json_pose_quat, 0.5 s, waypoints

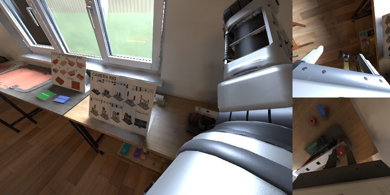R 7 -596 153, 1 1 -100, -100 -8 -1, 27. L 392 281 337, 15 0 -99, 0 -100 0, 110. Base. Head -40 41. Camera 104 -54 537, 58 -48 -66, -64 -76 0
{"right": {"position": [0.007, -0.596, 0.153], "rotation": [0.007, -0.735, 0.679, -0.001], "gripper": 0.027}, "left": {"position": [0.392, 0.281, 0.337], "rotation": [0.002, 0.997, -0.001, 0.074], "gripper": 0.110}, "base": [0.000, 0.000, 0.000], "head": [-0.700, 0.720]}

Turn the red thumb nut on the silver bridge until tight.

{"right": {"position": [0.007, -0.597, 0.153], "rotation": [0.006, -0.588, 0.809, -0.003], "gripper": 0.022}}
